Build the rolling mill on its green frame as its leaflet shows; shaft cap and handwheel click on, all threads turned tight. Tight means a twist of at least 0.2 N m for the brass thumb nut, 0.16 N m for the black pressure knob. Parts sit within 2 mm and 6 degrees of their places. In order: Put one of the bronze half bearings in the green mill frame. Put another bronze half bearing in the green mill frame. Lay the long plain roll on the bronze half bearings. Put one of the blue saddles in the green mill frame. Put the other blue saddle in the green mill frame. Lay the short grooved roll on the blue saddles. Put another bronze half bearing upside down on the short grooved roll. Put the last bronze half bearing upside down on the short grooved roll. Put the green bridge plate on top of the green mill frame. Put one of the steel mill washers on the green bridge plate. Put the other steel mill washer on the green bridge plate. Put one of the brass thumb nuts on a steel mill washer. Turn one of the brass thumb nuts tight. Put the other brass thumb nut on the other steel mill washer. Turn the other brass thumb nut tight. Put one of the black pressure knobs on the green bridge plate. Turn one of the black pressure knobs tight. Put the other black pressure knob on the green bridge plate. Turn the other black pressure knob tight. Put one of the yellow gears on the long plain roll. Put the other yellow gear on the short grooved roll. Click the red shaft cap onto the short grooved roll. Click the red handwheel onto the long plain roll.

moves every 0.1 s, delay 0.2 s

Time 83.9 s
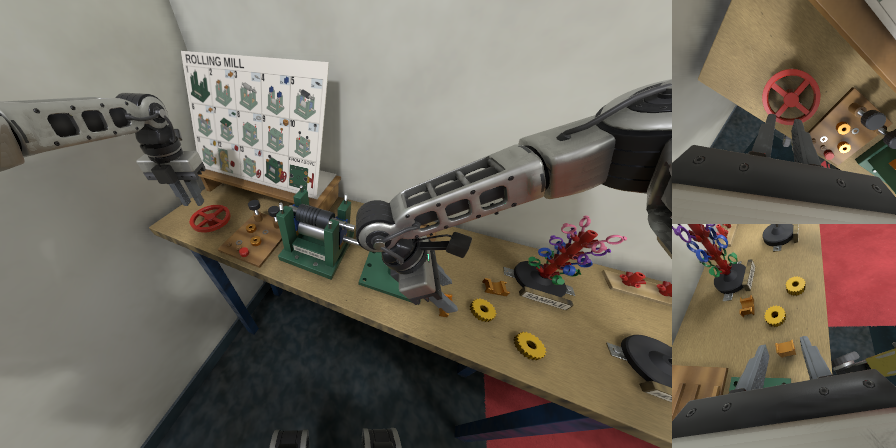C544 R552599303569571487481500402045e576523304 L408591363500600500600500500024e400523293

R500507501
R500502500500500500473
hold
R500500500
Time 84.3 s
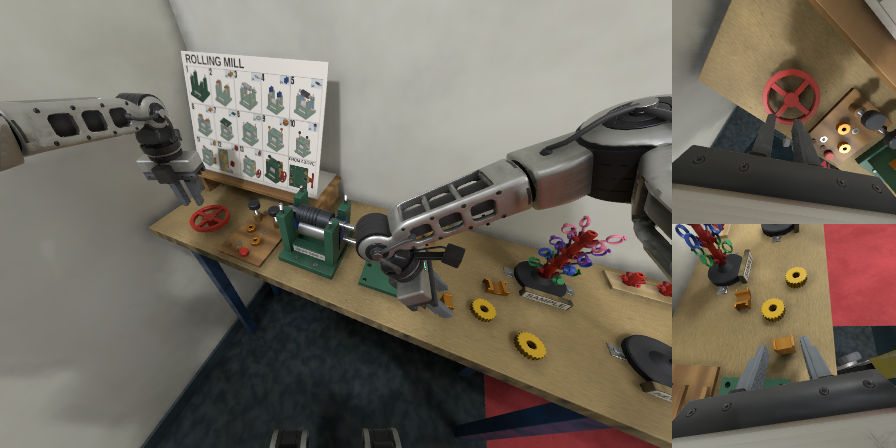C544 R552604303570571487482500402045e575526304 L408591363500600500600500500024e400523292

hold
R500499500501500500500
R499491500504500501500
R499482502509500502500
R496476505519502505500
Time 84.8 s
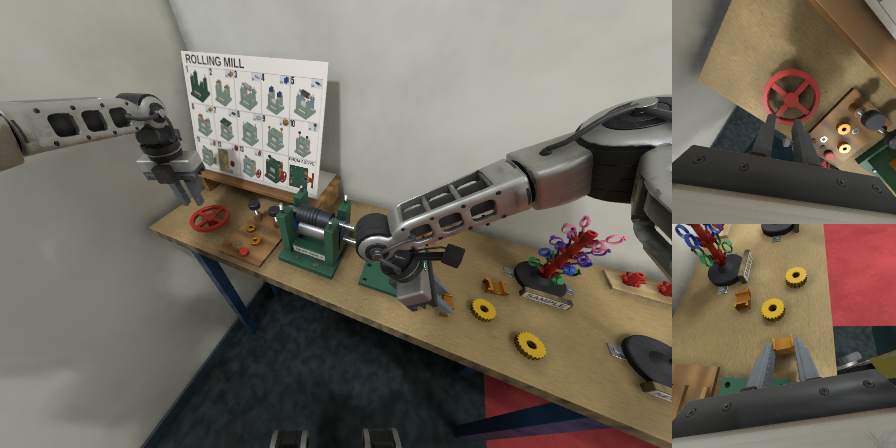C544 R552604303570571488482500402027e575526304 L408591363500600500600500500024e400523292

R491474509528505508500
R478474516534511510500
R466474522536517511500e483480501
R458475525536521514500e471472501
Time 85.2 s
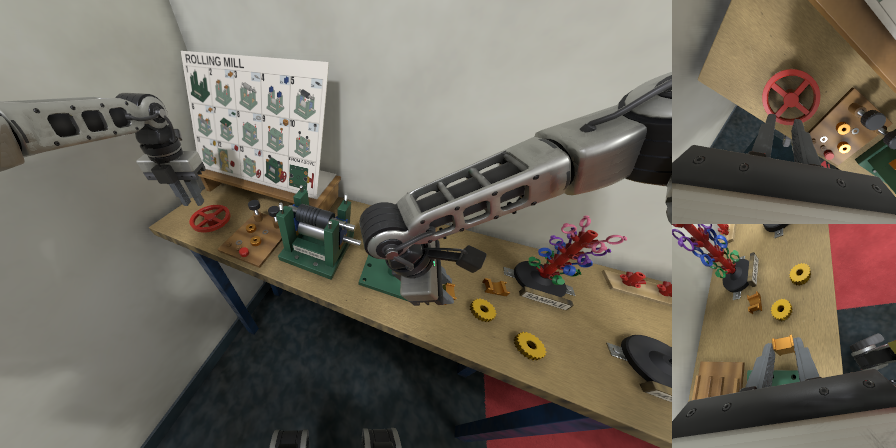C544 R550595305564577505478525406027e579518302 L408591363500600500600500500024e400523293

R455475526535523517500e469473500
R455475527534524519500e473482500
R455475527532524521500e476488500
R455475527531523524500e479492500
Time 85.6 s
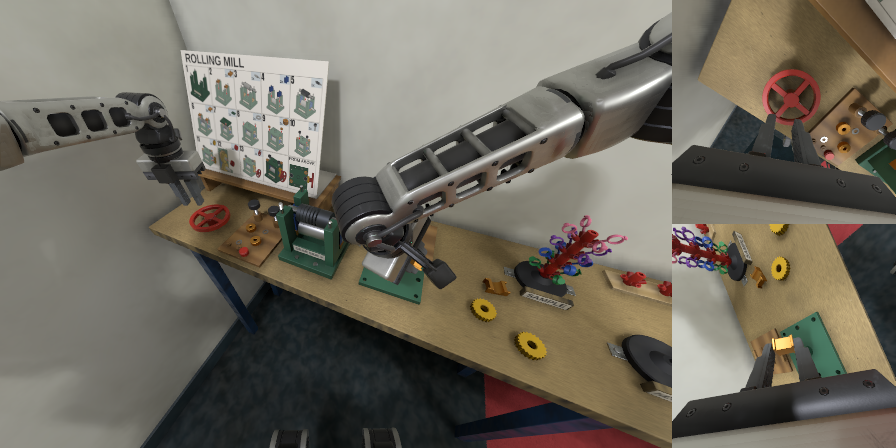C544 R534584315554579530447559440027e569508302 L408590363500600500600500500024e400523293

R455474526530522526500
R456475525528521527500
R459477524525520526500
R467483519520517523500
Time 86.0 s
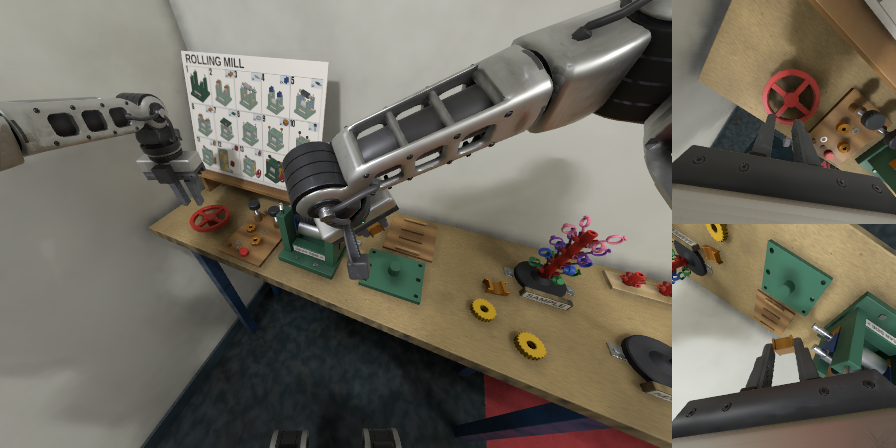C544 R515573326541577550415551491027e559504303 L408591363500600500600500500024e400523293

R476492514515514520500
R486507508511513517500
R494518503508513515500
R499519501505509509500
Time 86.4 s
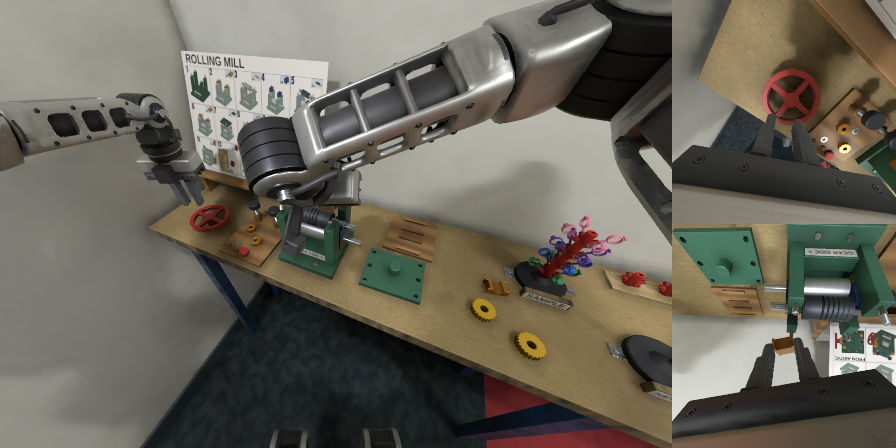C544 R500566335530571563405517526027e553504303 L408591363500600500600500500024e400523293

R500513500502505504500
R500507499
R500503499
hold
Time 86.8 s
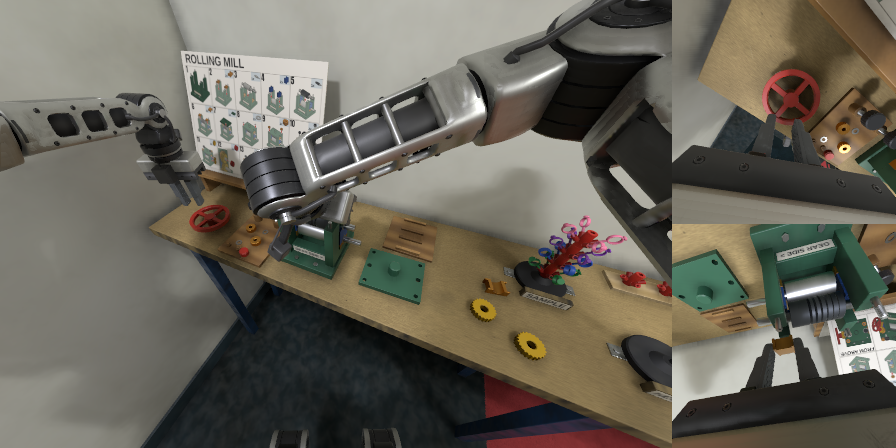C544 R499573336528570565408501540027e551509304 L408591363500600500600500500024e400523292

hold
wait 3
R500504500
R500509500
R500509500
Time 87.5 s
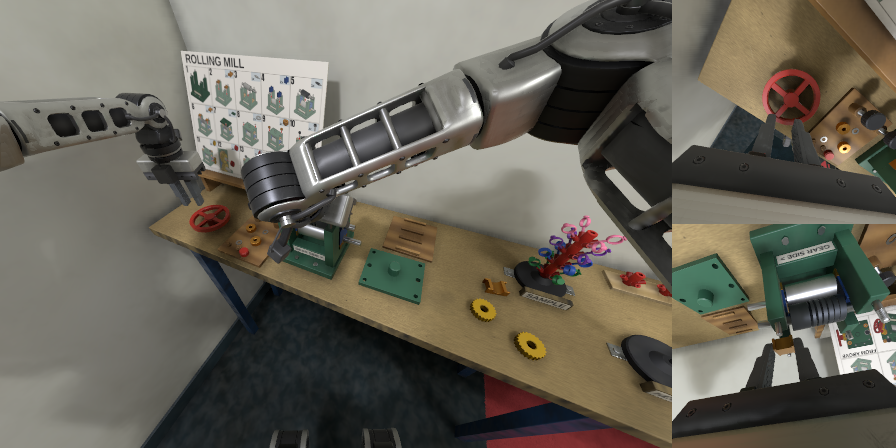C544 R499573336529571565408501540027e551510305 L408591363500600500600500500024e400523292

R499506500
R499504500
R500502500
hold
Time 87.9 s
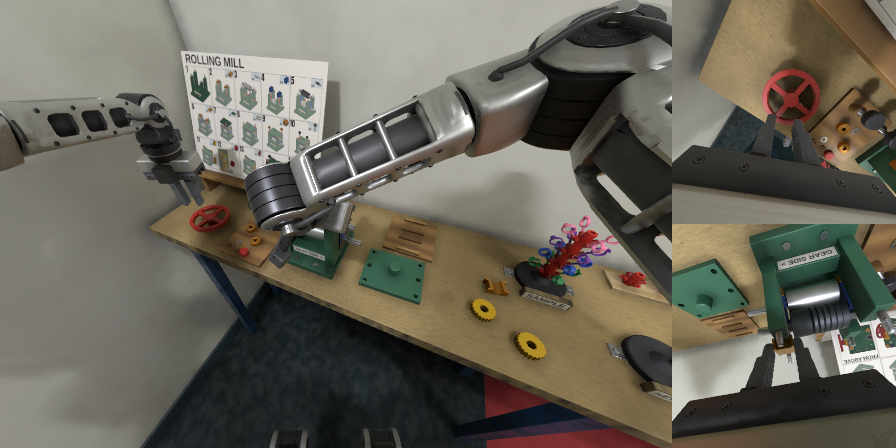C544 R499577336529570565408501540027e550512305 L408591363500600500600500500024e400523292

hold
hold
R500506500
R500511500
R500512500
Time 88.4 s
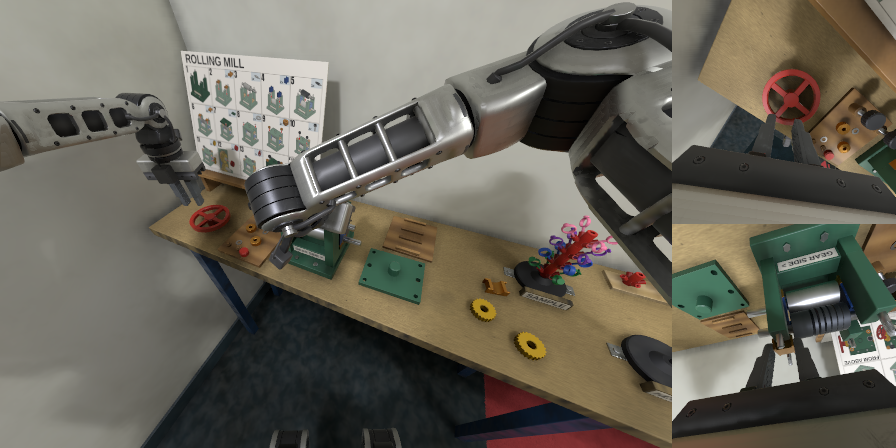C544 R499577336529571565408501540027e550512305 L408591363500600500600500500024e400523292

R500508500
hold
R500501500500500500510
hold
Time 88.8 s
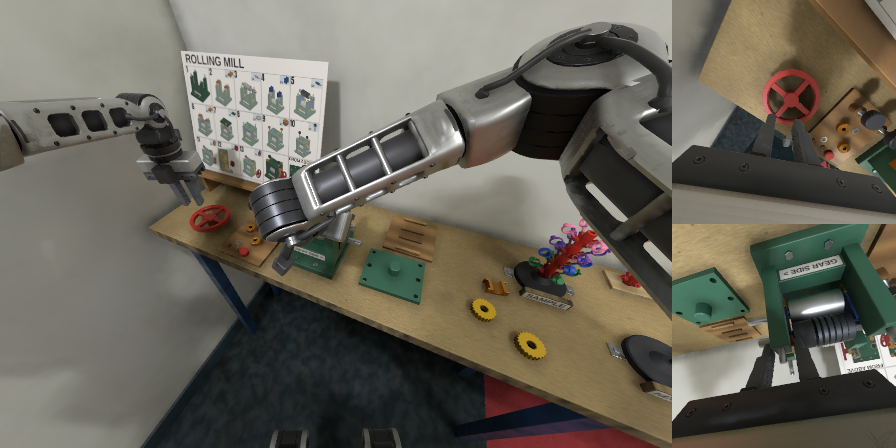C544 R499582336529571565408501540027e549514306 L408591363500600500600500500024e400523292

R499499499
R498490495
R497479491500500500507
R499474492500501501500
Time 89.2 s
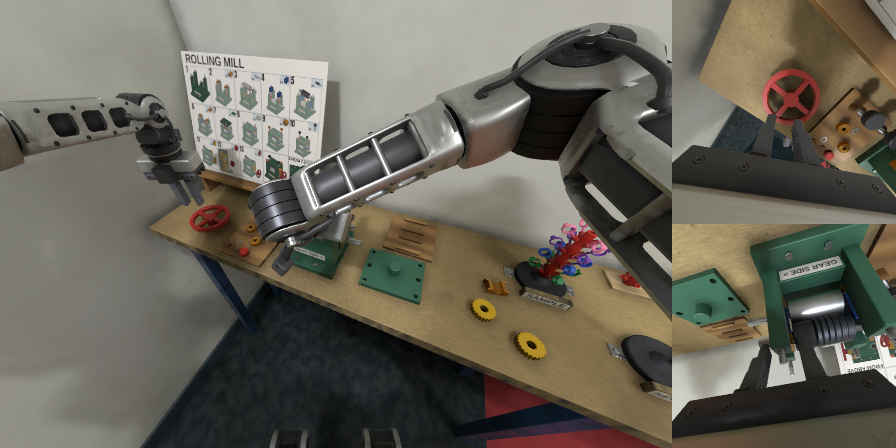C544 R498581335529571565408501540037e549514306 L408591363500600500600500500024e400523292

R507477495499503501500
R522491495497509502500
R537506493496516504500
R551518491495523505500e532505500
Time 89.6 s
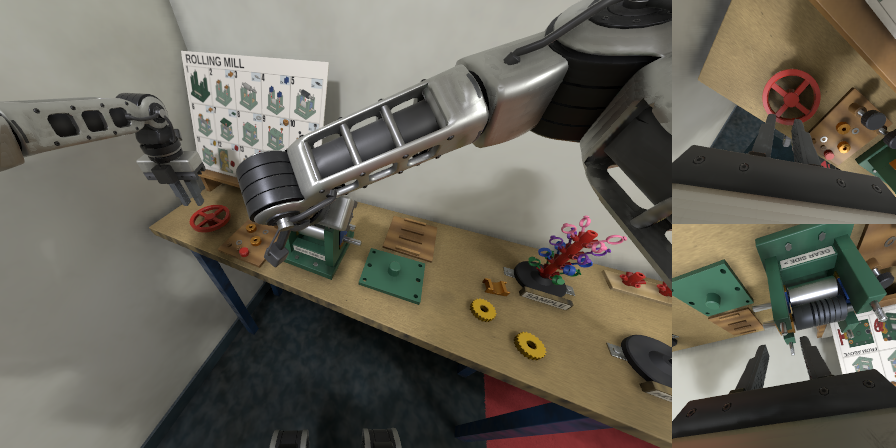C544 R500572333530572563410500543044e551509304 L408591363500600500600500500024e400523293

R560522489495527505500e537501497
R564522488496529505500e541504495
R564523487496529504500e543509493
R564523487496529502500
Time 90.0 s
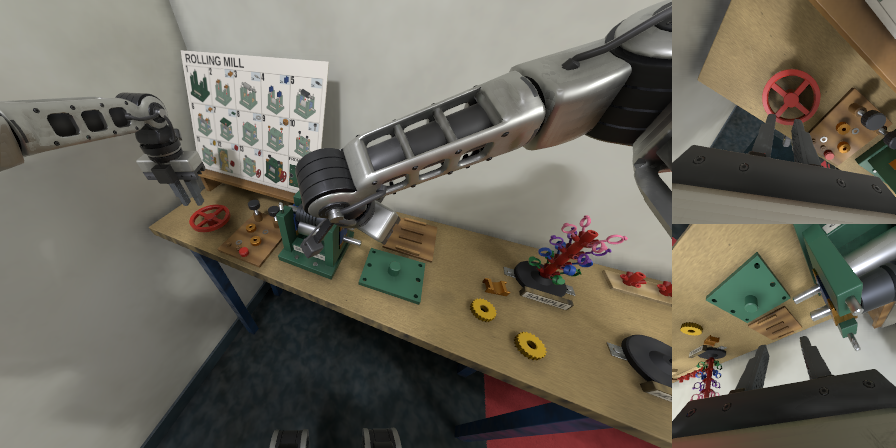C544 R522579328543578545430497571044e564510304 L408590363500600500600500500024e400523292

R563522487497529500500
R563522487498530498500
R563522487499530497500
R562521487500528496500
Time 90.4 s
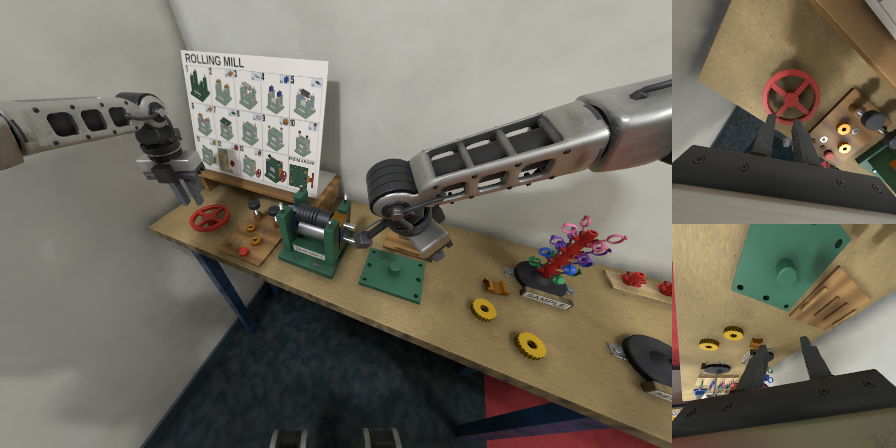C544 R550588323555581520466500594044e582515300 L408590363500600500600500500024e400523292

R558519488500526495500
R549516489500523495500
R539513492500518495500
R526508495500512496500
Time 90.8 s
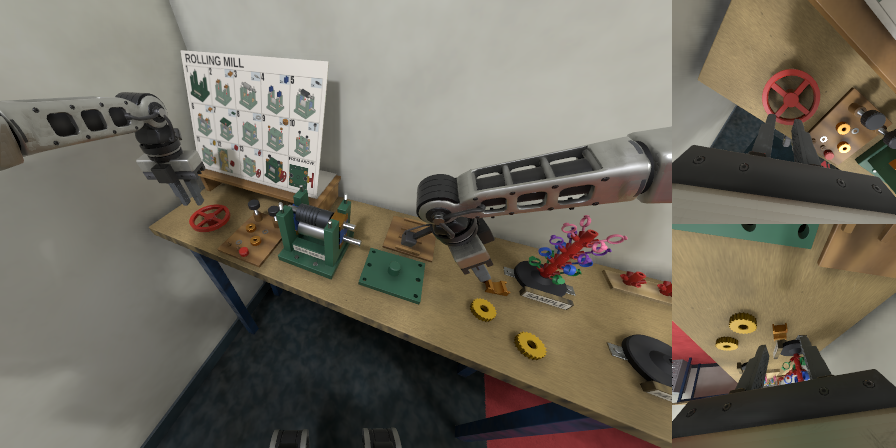C544 R575597317563577495506501600044e597521293 L408590363500600500600500500024e400523293

R515505497500507498500
R507502499500503499500
hold
hold
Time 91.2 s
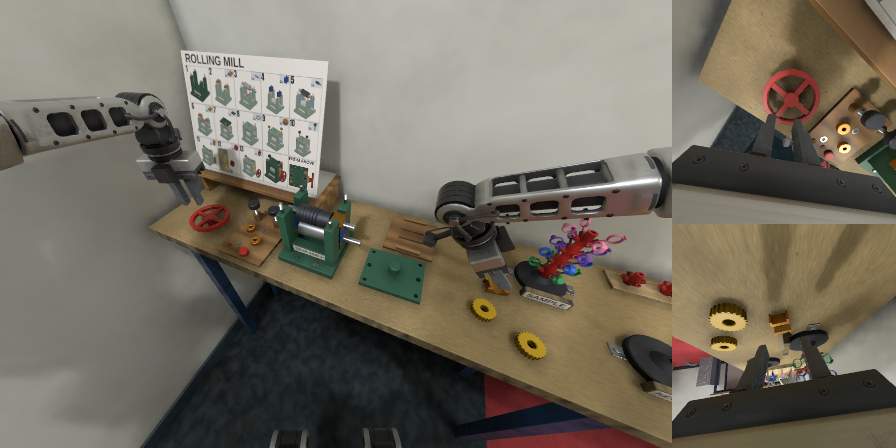C544 R585600315565575485523500597044e602524290 L408590363500600500600500500024e400522292

hold
hold
R500500500
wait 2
R500508500
R500516500
R500520499e495508505
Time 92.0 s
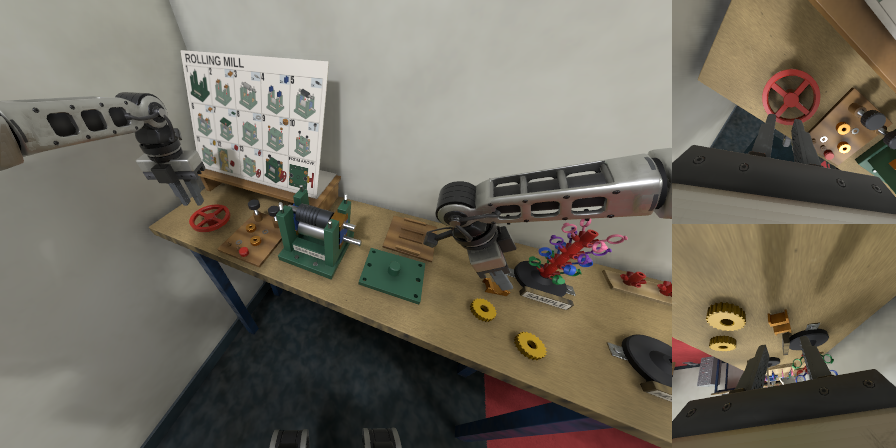C544 R585601315565574485523500597044e602524289 L408590363500600500600500500024e400523292

R500519499e493507506
R500515500
R500510501
hold
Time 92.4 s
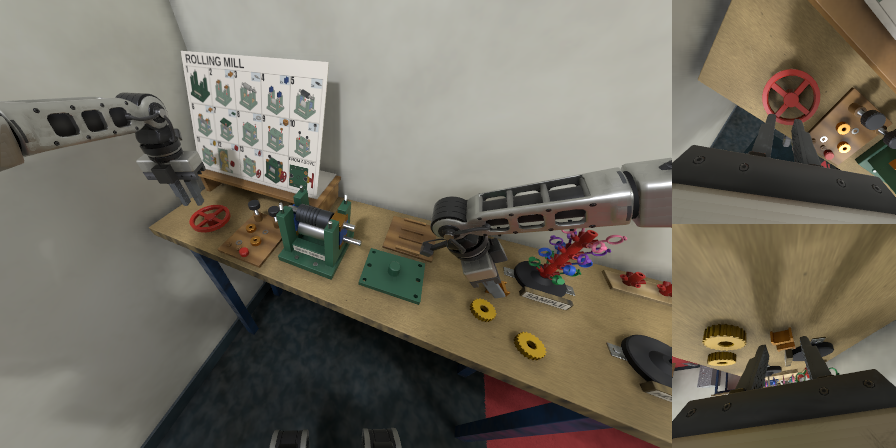C544 R586609315565574484523500597044e600527291 L408590363500600500600500500024e400523293

R500501499500500500476
hold
R500500500
hold
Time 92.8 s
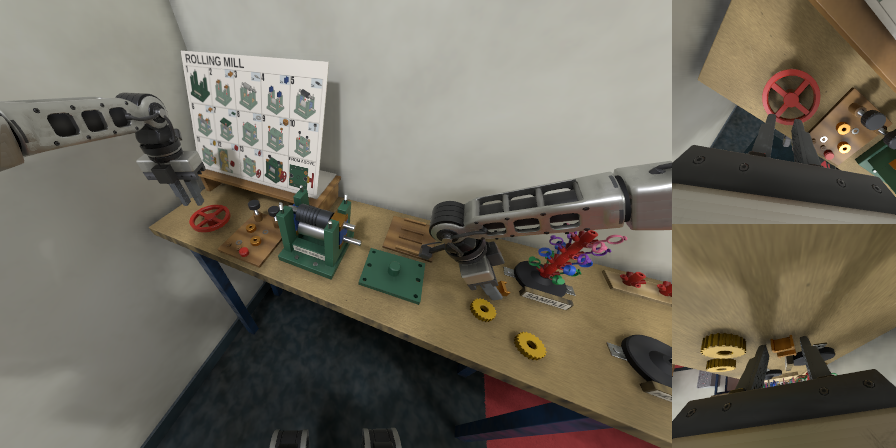C544 R585611315565574485523500597030e600529292 L408590363500600500600500500024e400523292

R500499500500500501500
R499492500501500504500
R498484501502500509490
R495478501504500519500
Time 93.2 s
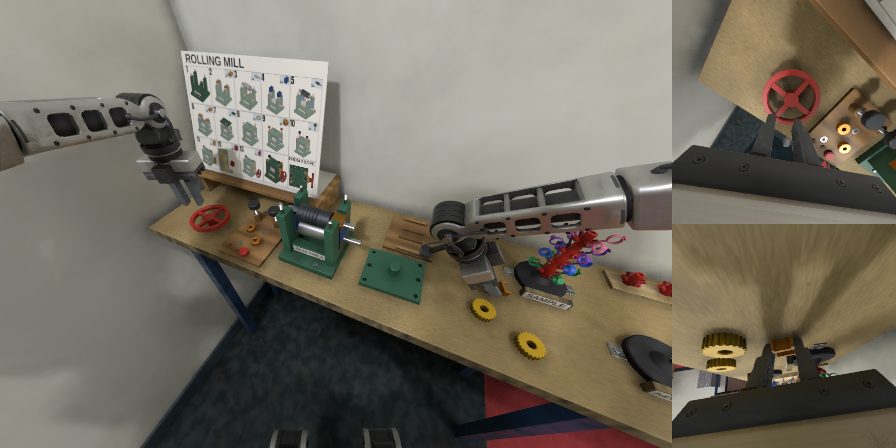C544 R585610315564575485523501597028e600529292 L408590363500600500600500500024e400523292

R493475500505500528500
R488477498506500534500
R483481496507499536500
R476490492508499537500
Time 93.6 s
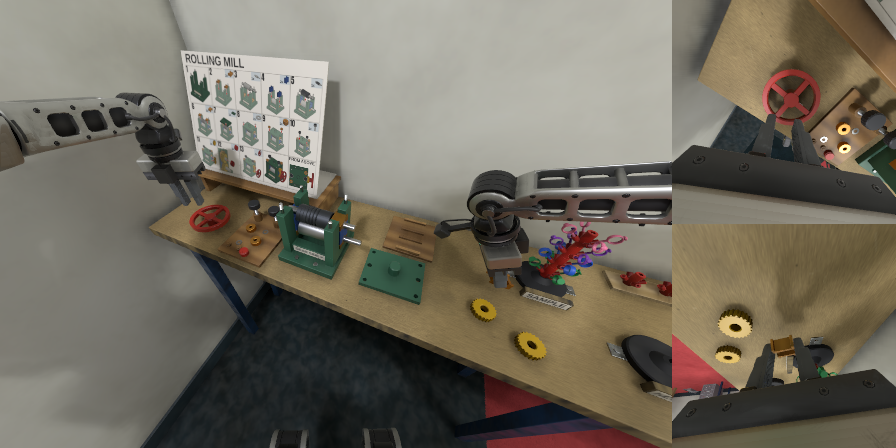C544 R583601315537592490522502597028e611524280 L408590363500600500600500500024e400523292

R470499488508500537500
R466505485507500537500
R464507484507499537500
R465507483507499535500
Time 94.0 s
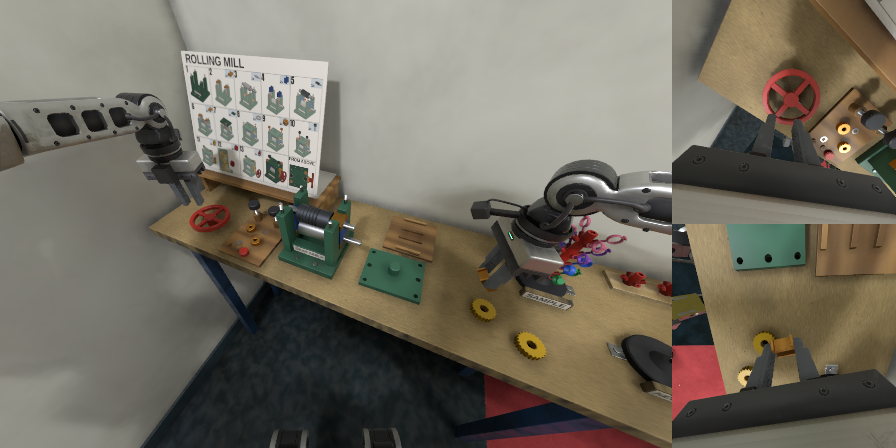C544 R572598311484599502520502598028e624527258 L408590363500600500600500500024e400523293

R468506484507499532500
R475505487506500527500
R481505490504500521500
R489506493503500513500
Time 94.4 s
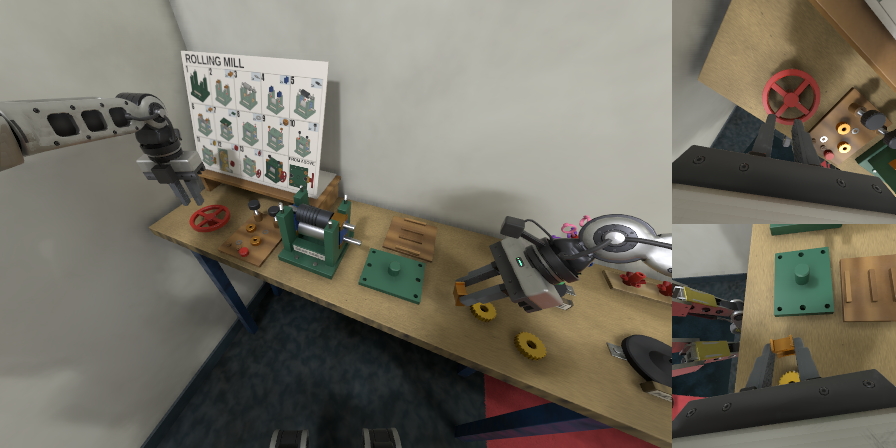C544 R558600305439579511518500598028e628532242 L408590363500600500600500500024e400523293

R494509496501500506500
R498509498500500502500
R499509499
R500508500
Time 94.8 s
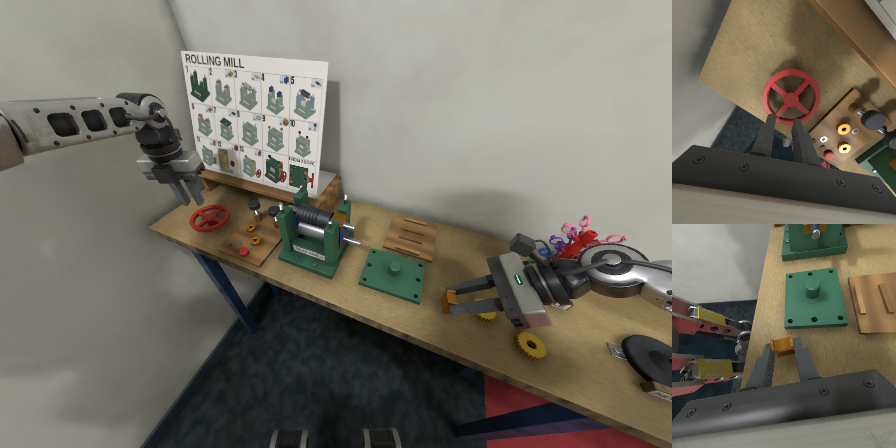C544 R554603302427567514519500598028e628533240 L408590363500600500600500500024e400523293

R500506500
R500503500
hold
hold
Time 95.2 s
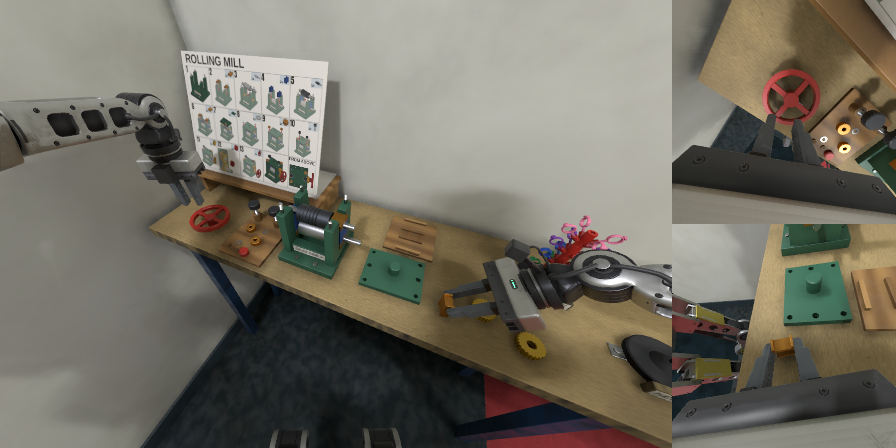C544 R554606302427567514519500598028e628534242 L408590363500600500600500500024e400523292

R500500500500500500514
hold
hold
hold
R503496499
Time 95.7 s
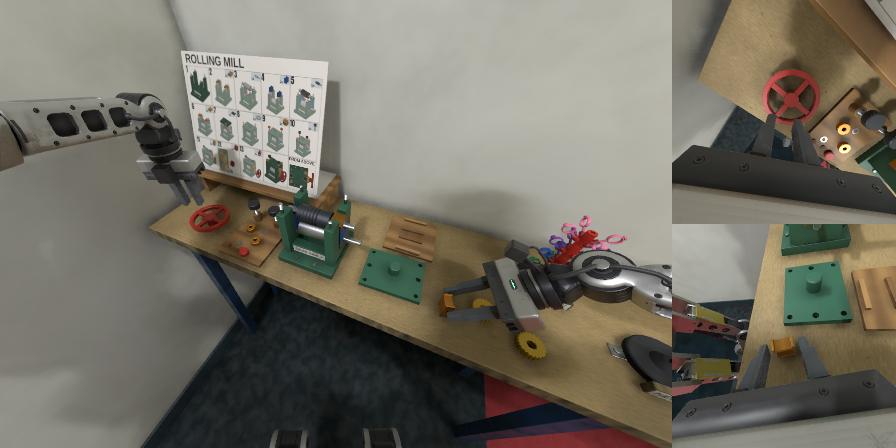C544 R554606302427567514519500598042e628534242 L408590363500600500600500500024e400523292

R508487498500500498500
R506478498498500492500
R498474500496499483500
R491471502495499474503
